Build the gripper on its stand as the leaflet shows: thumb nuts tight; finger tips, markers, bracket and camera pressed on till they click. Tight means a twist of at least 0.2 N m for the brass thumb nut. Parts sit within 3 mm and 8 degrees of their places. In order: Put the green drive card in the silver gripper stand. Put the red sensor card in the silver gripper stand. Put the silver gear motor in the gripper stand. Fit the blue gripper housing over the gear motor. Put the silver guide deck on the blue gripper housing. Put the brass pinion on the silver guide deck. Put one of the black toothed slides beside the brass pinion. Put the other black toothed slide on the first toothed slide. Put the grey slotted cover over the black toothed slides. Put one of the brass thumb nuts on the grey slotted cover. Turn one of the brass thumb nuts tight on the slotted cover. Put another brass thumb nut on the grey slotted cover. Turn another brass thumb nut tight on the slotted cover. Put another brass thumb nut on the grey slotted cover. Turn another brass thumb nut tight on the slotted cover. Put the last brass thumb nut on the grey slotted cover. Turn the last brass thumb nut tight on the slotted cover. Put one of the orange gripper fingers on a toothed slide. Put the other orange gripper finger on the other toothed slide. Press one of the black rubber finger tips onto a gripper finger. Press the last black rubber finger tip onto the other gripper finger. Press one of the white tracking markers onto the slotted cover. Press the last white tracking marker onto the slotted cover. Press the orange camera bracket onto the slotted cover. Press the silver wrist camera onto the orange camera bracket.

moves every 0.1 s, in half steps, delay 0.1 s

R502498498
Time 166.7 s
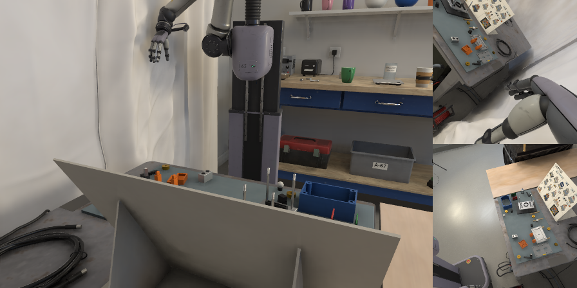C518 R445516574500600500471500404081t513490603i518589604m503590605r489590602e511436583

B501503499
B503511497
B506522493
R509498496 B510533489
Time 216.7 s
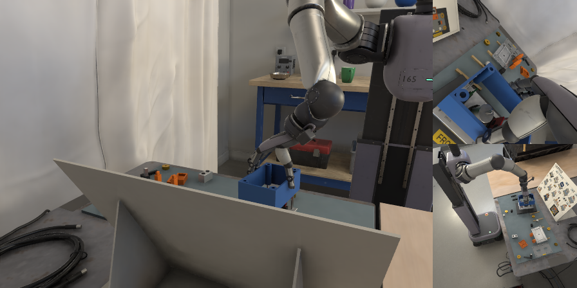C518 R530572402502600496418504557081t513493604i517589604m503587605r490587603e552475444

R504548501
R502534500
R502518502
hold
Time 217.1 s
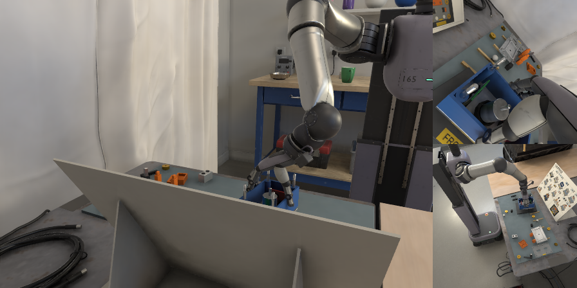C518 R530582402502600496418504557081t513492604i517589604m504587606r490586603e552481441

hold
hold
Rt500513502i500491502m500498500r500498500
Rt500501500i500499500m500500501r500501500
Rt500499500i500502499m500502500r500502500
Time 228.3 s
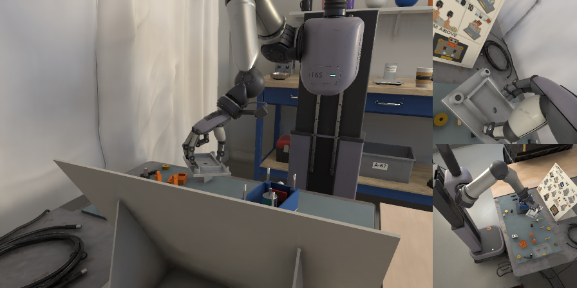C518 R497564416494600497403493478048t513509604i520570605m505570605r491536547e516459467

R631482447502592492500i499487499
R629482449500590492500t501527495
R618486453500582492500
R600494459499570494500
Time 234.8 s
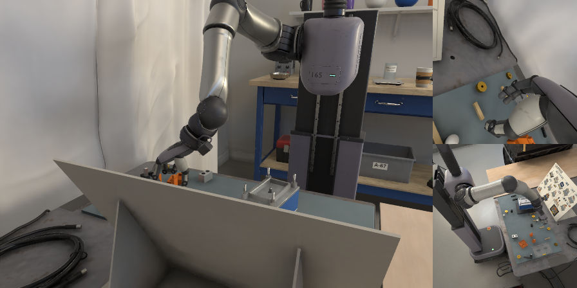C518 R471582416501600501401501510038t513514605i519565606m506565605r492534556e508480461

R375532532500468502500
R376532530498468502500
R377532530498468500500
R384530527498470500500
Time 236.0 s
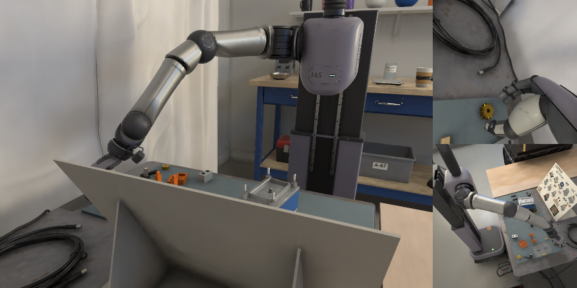C518 R428593426501600500404501472039t513514605i519565606m506565605r492534556e490503477

R505510497500500502500
R505522495
R505532495
R503530496
R502520500
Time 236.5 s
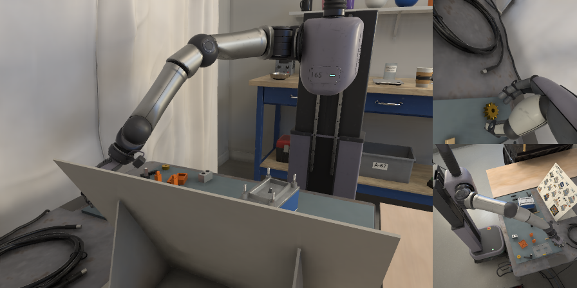C518 R429597425500600500404500472039t513514605i519565606m506565605r492534556e491506476

hold
hold
Rt500505500i500495500m500496500
R502498500t500506500i500494500m500495500
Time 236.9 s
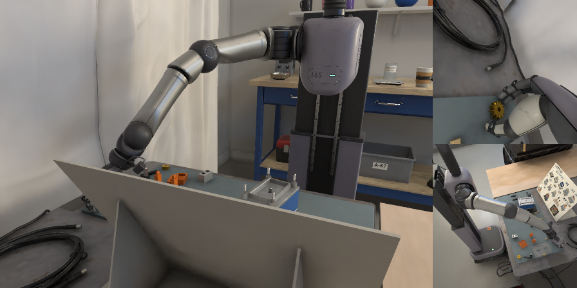C518 R429600425500600500404500472038t513514605i519565606m506565605r492534556e492509475

Rt500506500i500494500m500495500
Rt500505500i500494500m500495500
Rt500505500i500494500m500495500
Rt500505500i500494500m500495500
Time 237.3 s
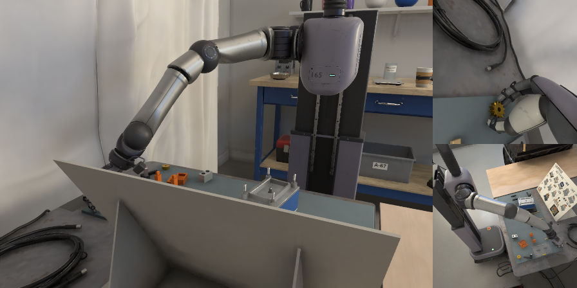C518 R429600425500600500404500472026t513520605i520557606m506559605r492534556e492509475

Rt500505500i500493500m500495500
Rt500503499i500497499m500499499
Rt500509497i500496498m500497498r500500498
Rt501515495i499494497m500495497
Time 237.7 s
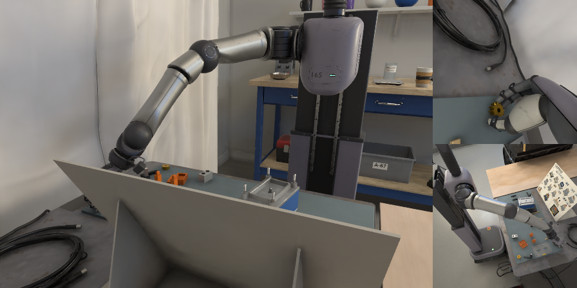C518 R429600425500600500404500472021t513521605i520554606m506556605r492534556e492509475

Rt501516495m499494498r500500497
Ri499493498
Ri499492498r500500498
Rt502513497r500500498
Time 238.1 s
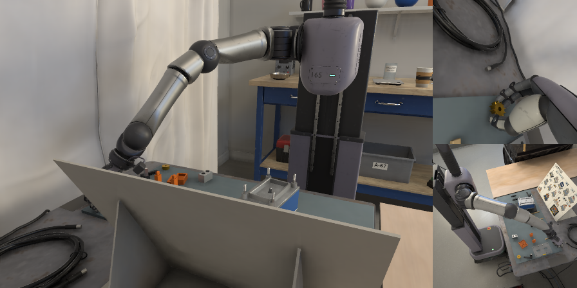C518 R429600425500600500404500472018t512524604i520554605m505555605r492534553e492509475

Rr500500498
hold
Rr500500498
hold
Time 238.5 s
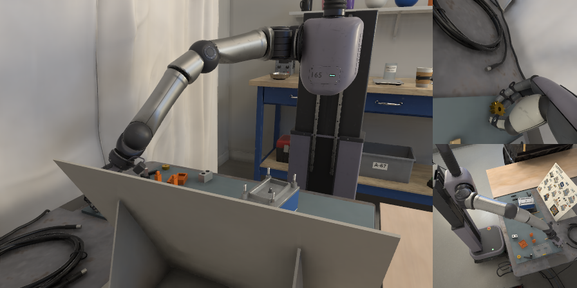C518 R429600425500600500404500472018t512524604i521554606m504555605r492534550e492509475

hold
Ri498491497r500501498
R502496498
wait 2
Rm501495498r500501499
hold
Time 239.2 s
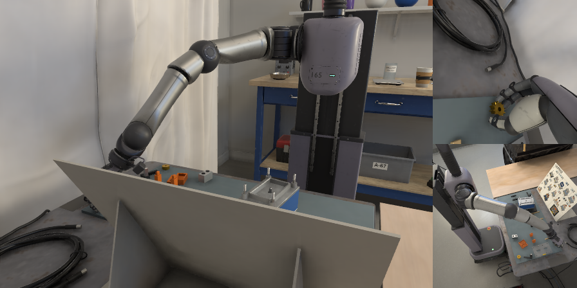C518 R429600425500600500404500472018t512524604i520554605m504555605r492535548e492509475

R504490501
R508474500500498500500
R529460496500492500500
R560454488500484500500
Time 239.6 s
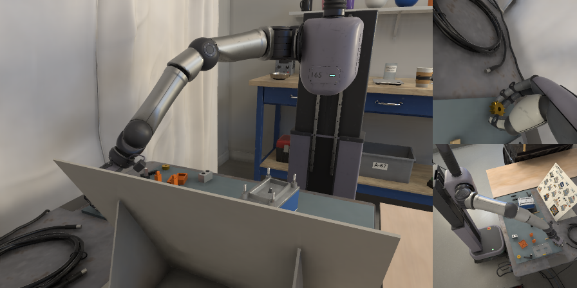C518 R429597424500600500404500472018t512523604i521554605m505555605r492536547e491508475

R591454482500478500500e519400475
R613456478500472500500e525402477
R622456480500470500500e520412492
R625456479500468500500e513424507
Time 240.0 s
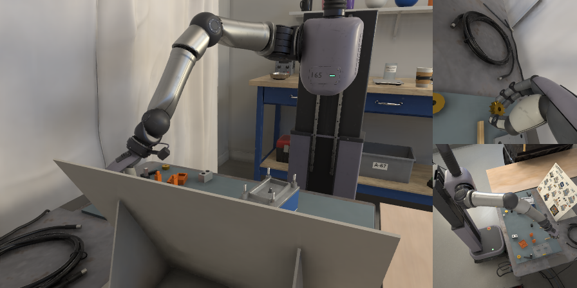C518 R445590421499600500409499458018t512523604i521554605m505555605r492536547e494492472

R628456475500468500500e510436512
R628456473500468500500e510446512
R628458473500468498500t503513496
R628458473500468498500
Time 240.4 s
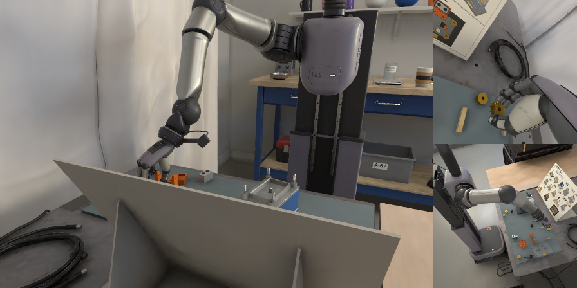C518 R466582416499600500419499442018t512523604i521554605m505555605r492536547e496480474

R626458473500466500500
R626456473500466500500
R626456475502468500500
R626456475502468500500e538462485
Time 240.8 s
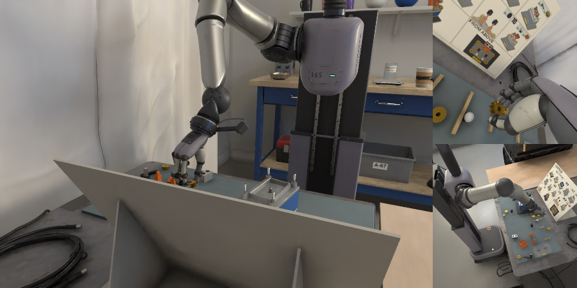C518 R488575411499600499432499426018t514523604i521554605m505555604r492536547e500472473

R626458475500468500500
R626458473500468498500
R626458473500468498500
R626460473500468498500
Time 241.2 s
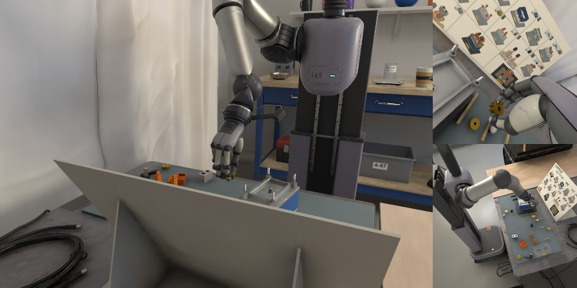C518 R510568407499600500448499415018t514523604i521554605m505554604r492536547e507465470

R613476478500470500500
R589502484500476500500
R557524489500484500500
R528536493
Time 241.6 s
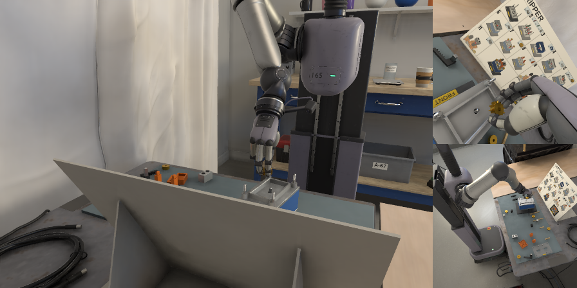C518 R528565403499600500463500407018t514523604i521554605m505554604r492536547e516461466

R511532498
hold
hold
R502500500
